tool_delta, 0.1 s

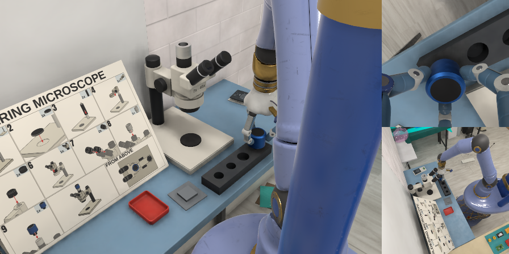R 162 612 798, -4 100 2, -97 -5 23, 41, tips 0 -28 146, 25 14 146, -25 14 146. Base. Camera 678, -1 59 81, 100 2 0

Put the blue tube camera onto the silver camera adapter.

R498502463500500500485t500516494i478488490m522489489 B500500500
